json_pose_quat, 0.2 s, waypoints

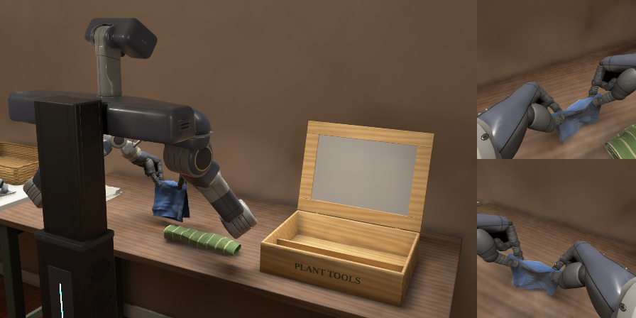R 477 76 983, 0 45 -89, 100 1 0, 0, tips 16 39 125, 16 54 126, 6 45 63, -10 43 56, -22 42 51. L 475 170 983, 1 -46 -89, -100 -1 0, 0, tips 16 -36 125, 18 -50 125, 7 -45 63, -10 -43 56, -22 -42 51. Base. Camera -959 -891 1538, 86 44 -25, 46 -89 2
{"right": {"position": [0.477, 0.076, 0.983], "rotation": [0.165, -0.685, -0.690, -0.165], "gripper": 0.000, "thumb": [0.016, 0.039, 0.125], "index": [0.016, 0.054, 0.126], "middle": [0.006, 0.045, 0.063], "ring": [-0.010, 0.043, 0.056], "little": [-0.022, 0.042, 0.051]}, "left": {"position": [0.475, 0.170, 0.983], "rotation": [0.165, 0.690, -0.684, 0.167], "gripper": 0.000, "thumb": [0.016, -0.036, 0.125], "index": [0.018, -0.050, 0.125], "middle": [0.007, -0.045, 0.063], "ring": [-0.010, -0.043, 0.056], "little": [-0.022, -0.042, 0.051]}, "base": [0.000, 0.000, 0.000]}

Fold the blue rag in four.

{"right": {"position": [0.478, 0.075, 0.983], "rotation": [0.164, -0.685, -0.691, -0.164], "thumb": [0.017, 0.060, 0.117], "index": [0.019, 0.033, 0.118], "middle": [0.006, 0.044, 0.063], "ring": [-0.010, 0.043, 0.055], "little": [-0.021, 0.041, 0.051]}, "left": {"thumb": [0.017, -0.056, 0.118], "index": [0.020, -0.032, 0.117], "middle": [0.007, -0.044, 0.063], "ring": [-0.010, -0.043, 0.055], "little": [-0.021, -0.041, 0.051]}, "base": [-0.010, -0.043, -0.001]}
